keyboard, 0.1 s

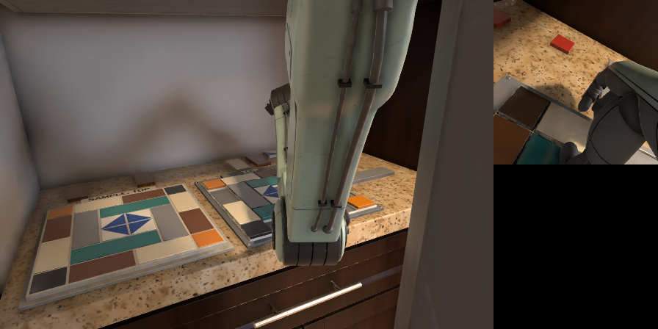R 172 325 844, -10 98 18, 91 2 42, 32, tips 21 21 132, 23 90 131, 8 54 76, -14 52 67. Base. Camera 341, -1 32 95, 100 3 0

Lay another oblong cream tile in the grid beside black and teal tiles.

> r5 w1 z5 thumb 0 -1 1
